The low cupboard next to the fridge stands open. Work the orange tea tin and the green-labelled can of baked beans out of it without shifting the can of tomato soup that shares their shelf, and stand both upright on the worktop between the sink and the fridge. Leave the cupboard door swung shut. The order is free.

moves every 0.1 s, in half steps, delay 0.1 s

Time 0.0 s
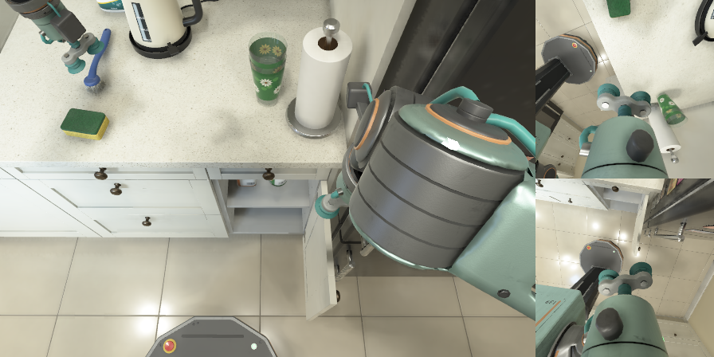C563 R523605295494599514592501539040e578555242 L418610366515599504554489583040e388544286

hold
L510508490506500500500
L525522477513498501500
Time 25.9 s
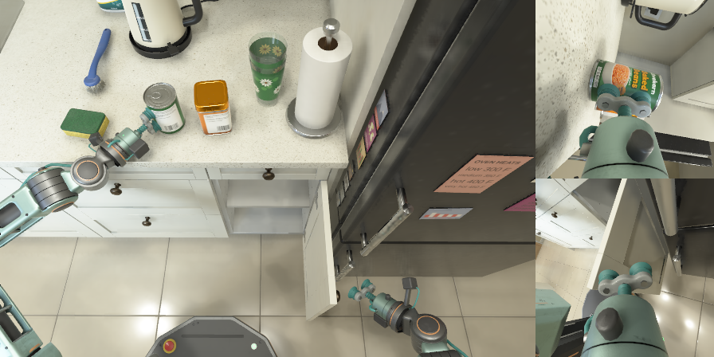C563 R557726285443558559582536544040e591735198 L430667375562500579500400500040e332677291

R494526524511486505500e492500479 L471494458
R490530540516482507500 L467490433493500504500
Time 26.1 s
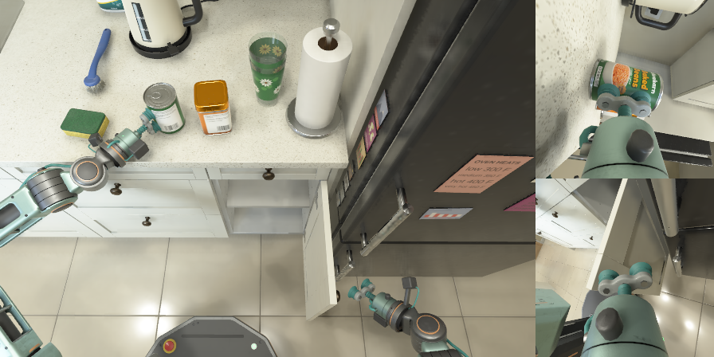C563 R556727287442556559581536546040e590735197 L429667373562500579500400500040e331678289

R484528554517482505500 L477492417485502513500
R466516548513488504500 L498498415476502519500
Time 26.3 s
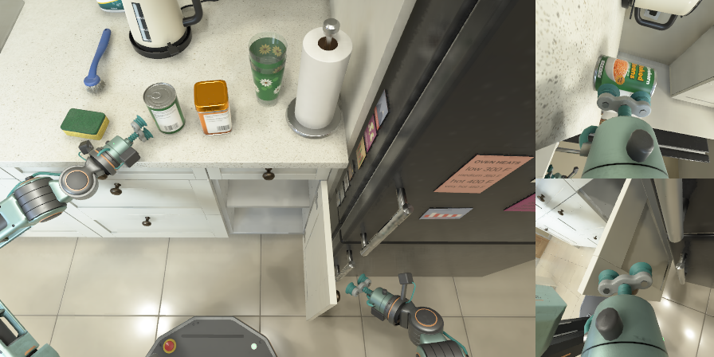C563 R555730291437552558577535554040e590734196 L425666366562502579501400502040e326677285

R446502534510496501500 L518502423471502522500
R436496533510500501500 L527504431469502523500
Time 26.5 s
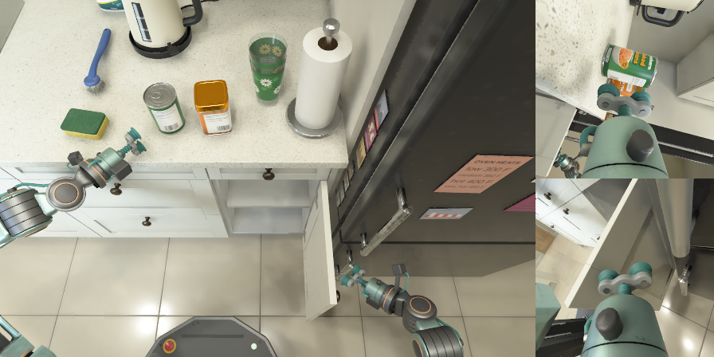C563 R552733296433548557573533559040e591734199 L424665357562513577508401510040e325672279

R433496541514502502500 L525506439472502523500e532446486
R433496550516502501500 L517504453479500519500
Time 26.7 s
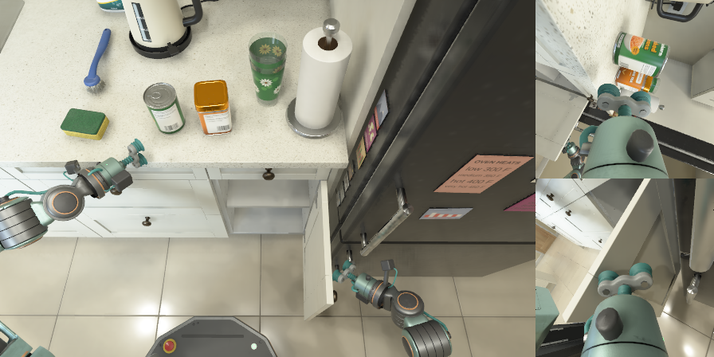C563 R545733300432545558573531561040e592734201 L427666349561526575516403520040e328665277

R435496554516500501500 L512502467486500512500
R436496558517500500500 L505502483492500506500
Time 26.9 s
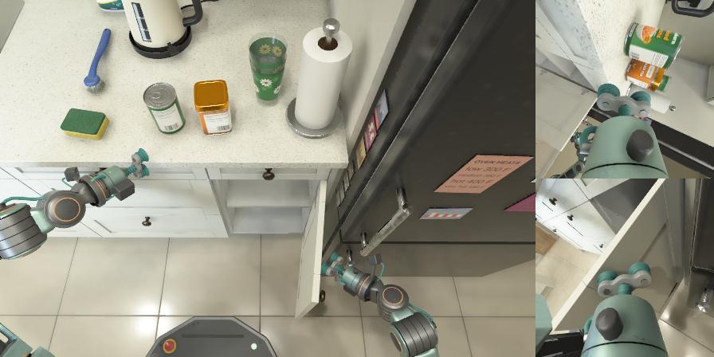C563 R538732305433542561573528562040e593733205 L429666344559536572523407528040e331660276

R439494561517502497500 L501502496
R442494564515504495500
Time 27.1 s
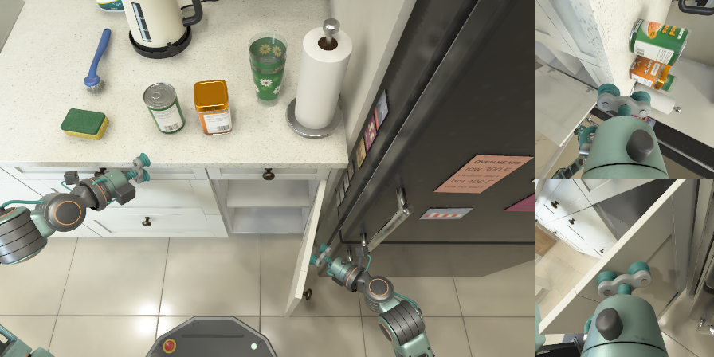C563 R531732312432538563573524564040e596730211 L430667341558540571526408531040e332658275

R444494565515504493500
R444494565515502490500
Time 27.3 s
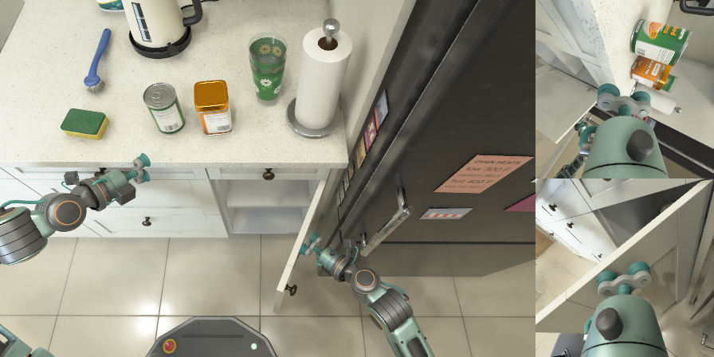C563 R525732319434536566574519564040e598724219 L430667341557541571526409531040e332658275

R441494562514502488500
R433494547511504486500
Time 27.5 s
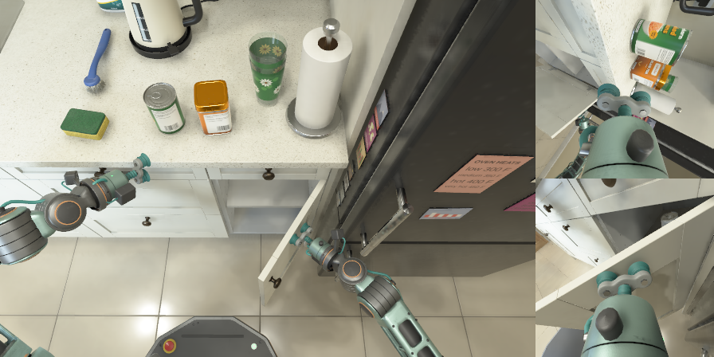C563 R518731326435535568575513565040e599717228 L430667341558541571526409531040e332658275

R422494533508504483500
R419498525504504482500
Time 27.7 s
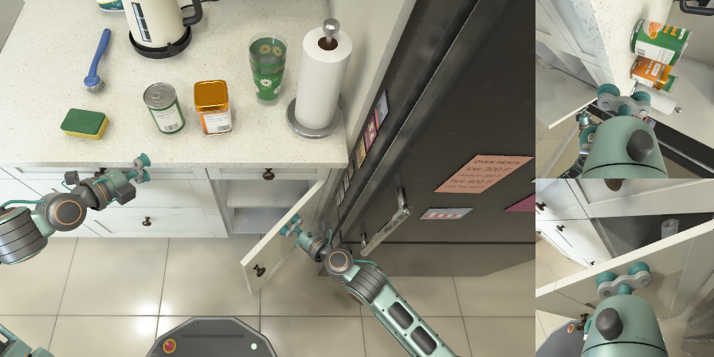C563 R511731331438535570576506564040e598708239 L430667341558541571526409531040e332658275

R420502526502502480500
R436502536500502480500
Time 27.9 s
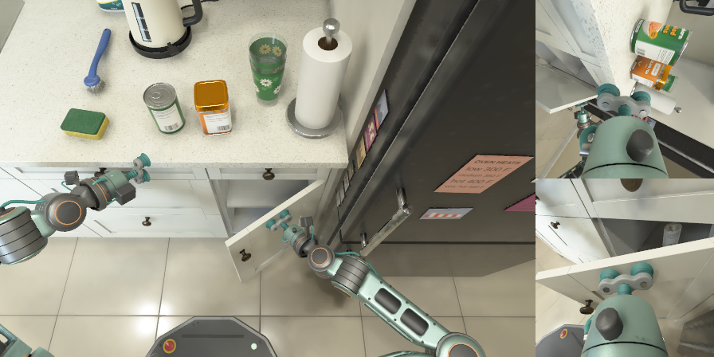C563 R503730334442538572577500563040e595699250 L430667341558540571526409531040e332658275

R456500544497502480500
R468500542497502480500
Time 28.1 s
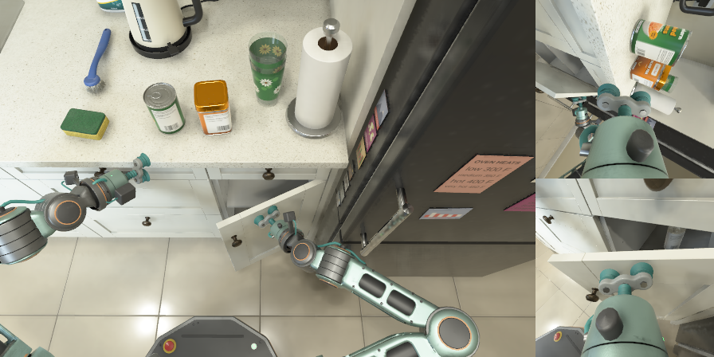C563 R495731338445543572577494563040e589690261 L430667341558541571526409531040e332658275

R475502537495502482500
R481502532494500486500
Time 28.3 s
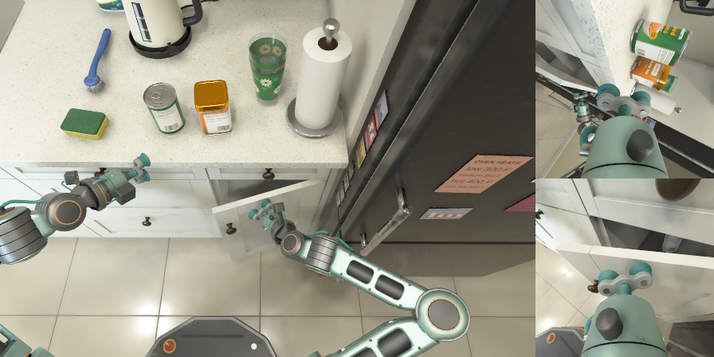C563 R492731343449548571577489563040e584683269 L430667341558540571526409531040e332658275

R485500527494500489500
R489500523496500490500
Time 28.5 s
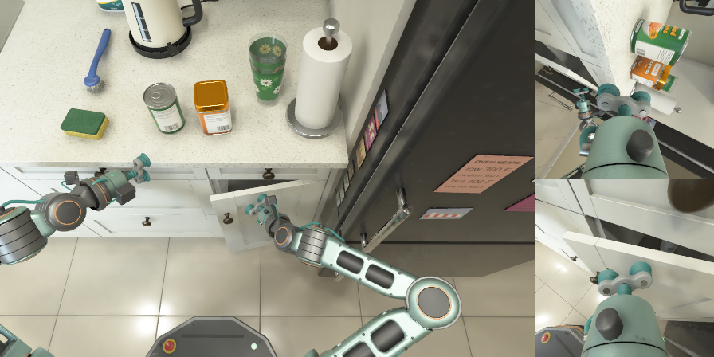C563 R489731346451552570576486563040e579679273 L430667341558540571526409531040e332658275

R489500520497500492500
R492500517498500493500
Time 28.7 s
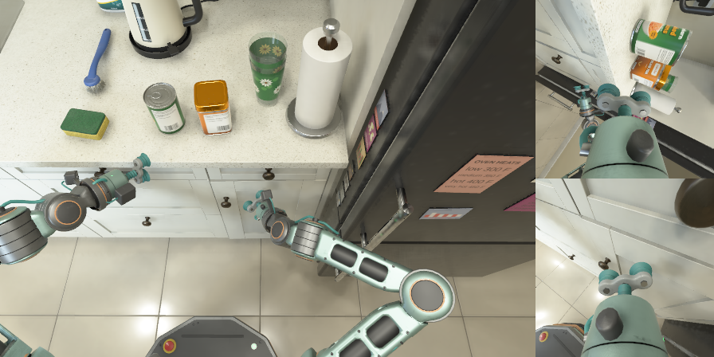C563 R488731349453555569576484563040e576676276 L430667341558540571526409531040e332658275

R492500514497500494500
R493500513497500494500
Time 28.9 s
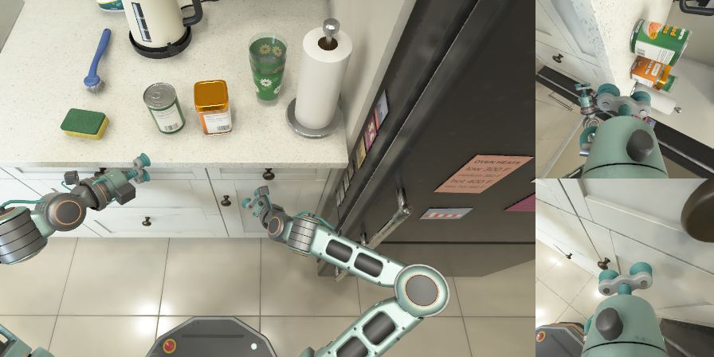C563 R487731351455557569575483564040e573674278 L430667341558540571526409531040e332658275

R493500513497500494500
R493500513497500494500
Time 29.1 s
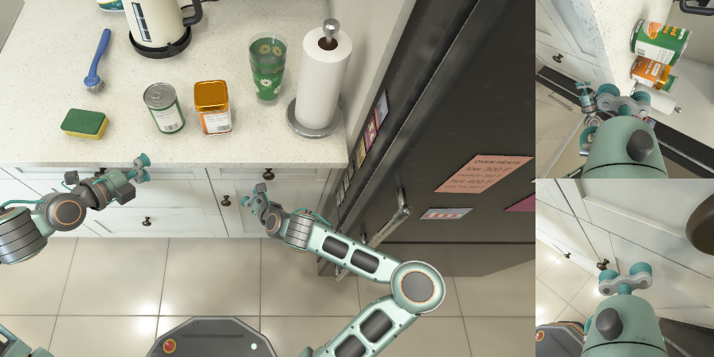C563 R486732353456559568575482564040e571673280 L430667341558540571526409531040e332658275

R495498511497500494500
R496498507
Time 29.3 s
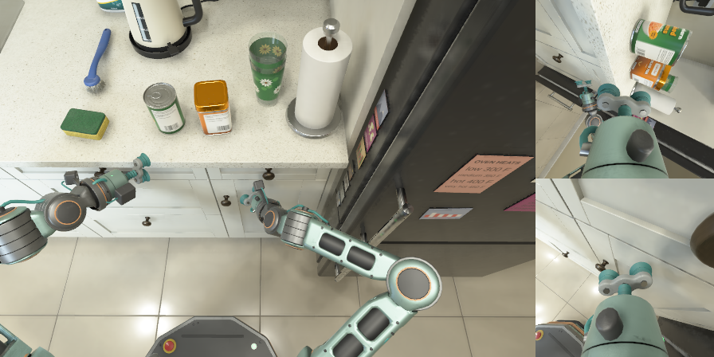C563 R485732354457561567574481564040e569672281 L430667341558540571526409531040e332658275

R499500501
hold
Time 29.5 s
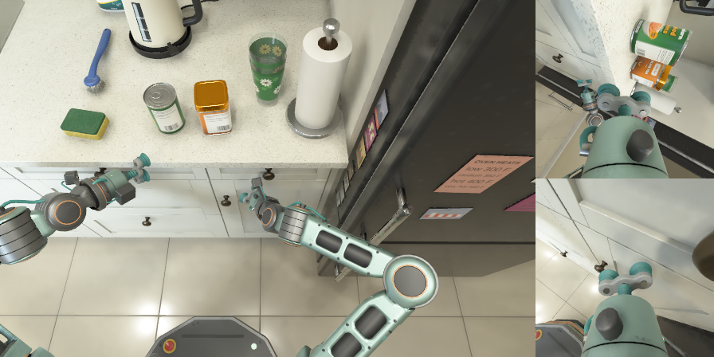C563 R485731355458562567574481564040e568671282 L430667341558540571526409531040e332658275

hold
R512488481
R526474461
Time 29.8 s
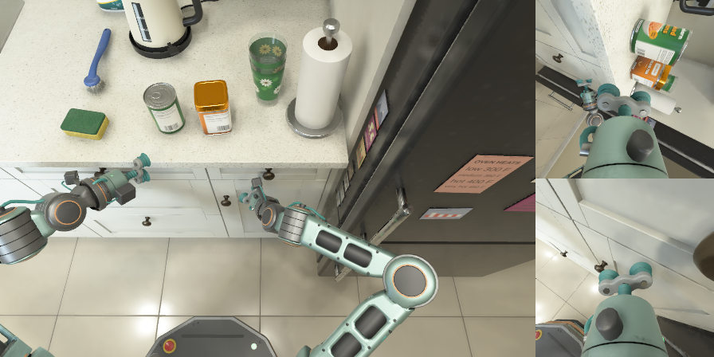C563 R485731355458562567574481564040e568671282 L430667341558540571526409531040e332658275

R537462444
R542458438
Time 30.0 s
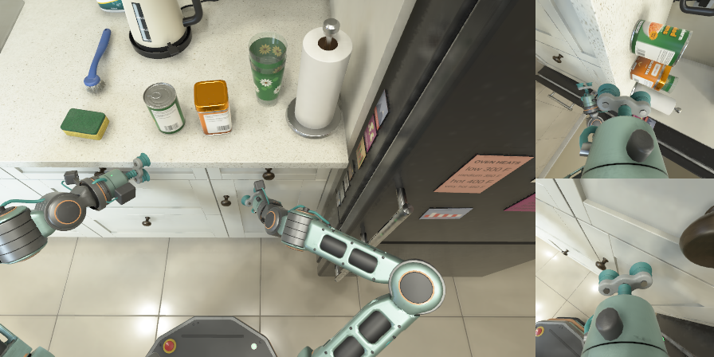C563 R488729351458562567574481564040e571670277 L430667341558540571526409531040e332658275

R537464447
R526474461
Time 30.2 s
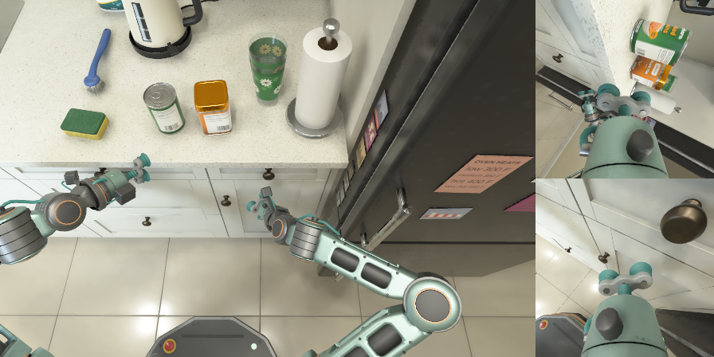C563 R492724344458561567574481564040e576670270 L430667341558540571526409531040e332658275

R512486481
R504496496
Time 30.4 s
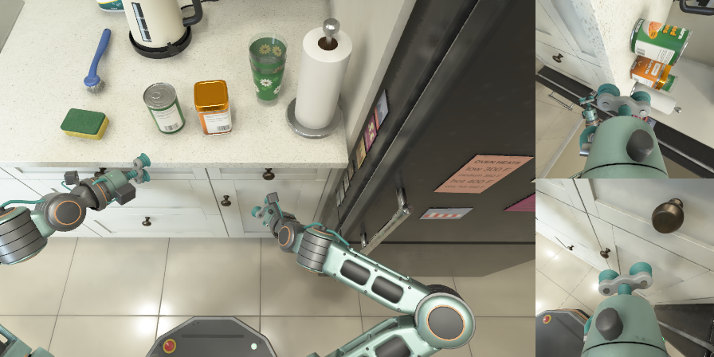C563 R495721340458561567574481564040e580670265 L430667341558540571526409531040e332658275

hold
hold
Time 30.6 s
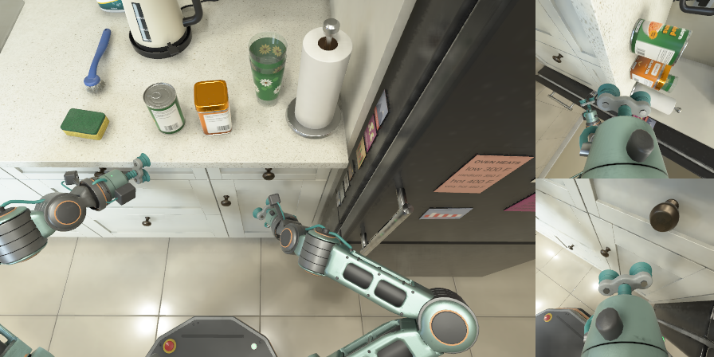C563 R496720339458562567574481564040e580670264 L430667341558540571526409531040e332658275

hold
hold
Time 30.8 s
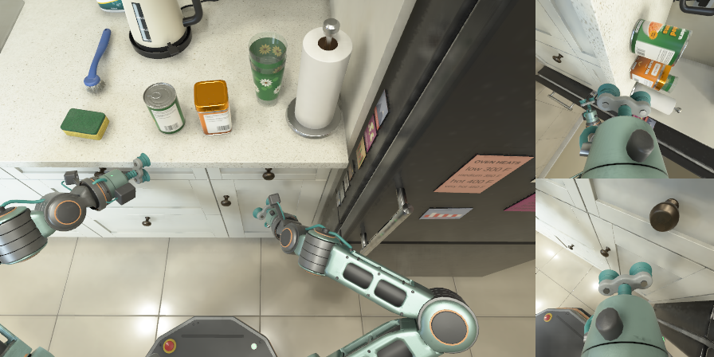C563 R496721339458562567574481564040e580670264 L430667341558540571526409531040e332658275

hold
hold
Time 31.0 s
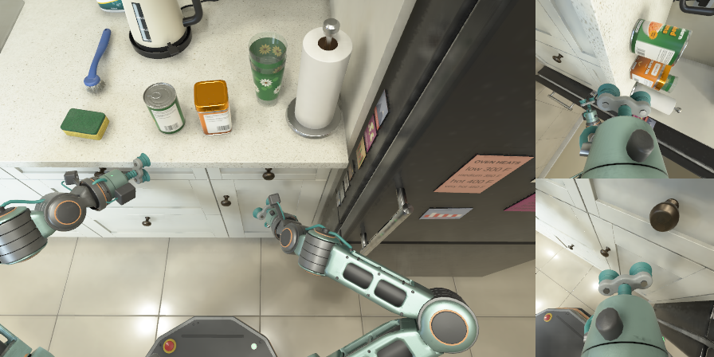C563 R496721339458562567574481564040e580670264 L430667341558540571526409531040e332658275

hold
hold
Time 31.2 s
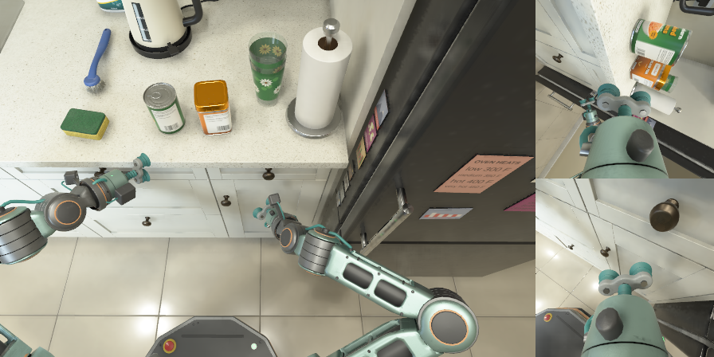C563 R496721339458562567574481564040e580670264 L430667341558540571526409531040e332658275

done
